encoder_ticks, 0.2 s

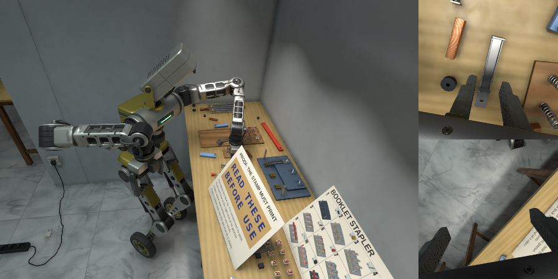R joints 3 123 20 112 130 -96 29, 317 -341 324, 0 0 -100, 0 100 0, 110. L joints 101 48 -114 114 91 -73 97, 397 189 59, 0 0 -100, -54 84 0, 32. Torso joints 367. Base. Camera 799 -759 1009, -39 67 -63, 85 53 4
2078,3452,2277,3321,3522,958,2381,110,3197,2590,752,3342,3081,1222,3149,32,367,0,0,2048

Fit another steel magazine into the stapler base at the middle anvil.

2079,3451,2276,3321,3522,958,2381,110,3159,2585,741,3308,3053,1250,3129,32,367,0,0,2048
